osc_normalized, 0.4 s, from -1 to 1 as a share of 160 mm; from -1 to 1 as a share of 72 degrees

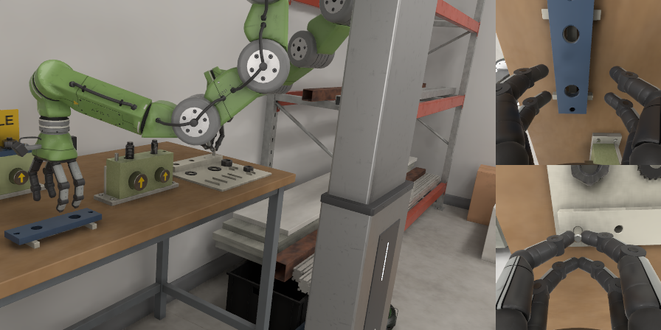R 624 -341 50, 1 0 -100, -1 100 0, 5, tips 19 -10 146, 18 10 146, -18 5 146, -18 -6 146. L 437 413 68, 0 0 -100, 100 0 0, 70, tips 18 44 147, 18 -42 147, -18 -42 147, -18 43 147. Base. Camera -428 957 426, 54 -80 -25, -81 -58 9

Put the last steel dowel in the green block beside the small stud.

[-0.132, 0.428, 0.241, 0.001, -0.002, -0.153, 1.00, 0.000, 0.000, 0.000, 0.000, 0.000, 0.000, 0.000, 0.000, 0.000, 0.000, 0.000, 0.000, 0.001, -0.003, 0.001, 0.000, 0.000, 0.000, -0.11, 0.000, 0.000, 0.000, 0.000, 0.000, 0.000, 0.000, 0.000, 0.000, 0.000, 0.000, 0.000, 0.000, 0.000, 0.000]
